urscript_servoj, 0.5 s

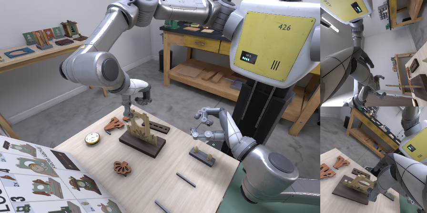R joints 98 35 -110 57 -48 108 16, 610 -155 184, -5 -2 -100, -96 -27 6, 40, tips 13 12 129, 16 91 131, 7 47 80, -11 43 71. L joints 22 34 -31 102 -51 57 38, 505 11 178, 45 -87 -22, 76 50 -42, 17, tips 15 -25 124, 18 -70 122, 7 -47 79, -11 -44 70. Torso joints 745. Base. Camera 817 249 539, -47 -63 -61, -79 62 -2
servoj([1.7089, 0.6163, -1.9262, 0.9903, -0.8427, 1.8915, 0.2797]) # right
rq_move(156) # right
set_thumb([0.013, 0.012, 0.129]) # right
set_index([0.016, 0.091, 0.131]) # right
set_middle([0.007, 0.047, 0.080]) # right
set_ring([-0.011, 0.043, 0.071]) # right
servoj([0.3828, 0.5865, -0.5326, 1.7720, -0.8988, 0.9918, 0.6627]) # left
rq_move(212) # left
set_thumb([0.015, -0.025, 0.124]) # left
set_index([0.018, -0.070, 0.122]) # left
set_middle([0.007, -0.047, 0.079]) # left
set_ring([-0.011, -0.044, 0.070]) # left
set_torso([0.745])
set_base([0.000, 0.000, 0.0000])

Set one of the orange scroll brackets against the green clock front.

servoj([1.7926, 0.8069, -1.9495, 1.2915, -0.9960, 1.8031, 0.1780]) # right
rq_move(148) # right
set_thumb([0.012, 0.010, 0.130]) # right
set_index([0.016, 0.092, 0.132]) # right
servoj([0.2045, 0.5730, -0.4687, 1.9204, -0.8511, 0.7559, 0.8282]) # left
rq_move(219) # left
set_thumb([0.015, -0.024, 0.122]) # left
set_index([0.017, -0.076, 0.124]) # left
set_middle([0.007, -0.047, 0.080]) # left
set_ring([-0.011, -0.043, 0.071]) # left
set_base([0.000, 0.000, 0.0002])
